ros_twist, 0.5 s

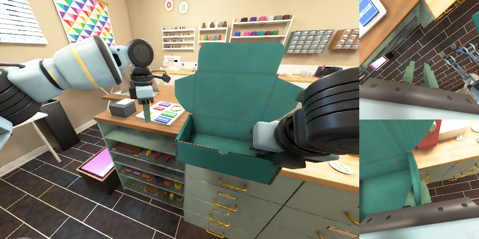R 511 -107 1012, 58 0 -82, 0 -100 0, 9. L 566 265 1023, -1 1 -100, -80 -60 0, 24. Base. Head 18 30. Camera 229 28 1238, 82 27 -50, 31 -95 0

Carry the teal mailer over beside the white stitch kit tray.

right_twist: {linear: {x: 0.000, y: 0.000, z: 0.000}, angular: {x: 0.00, y: 0.00, z: 0.00}}
right_gripper: {position: 0.000}
left_twist: {linear: {x: 0.000, y: 0.000, z: 0.000}, angular: {x: 0.00, y: 0.00, z: 0.00}}
left_gripper: {position: 0.024}
cmd_vel: {linear: {x: 0.010, y: 0.037}, angular: {z: 0.001}}
head: {pan: 0.00, tilt: 0.00}
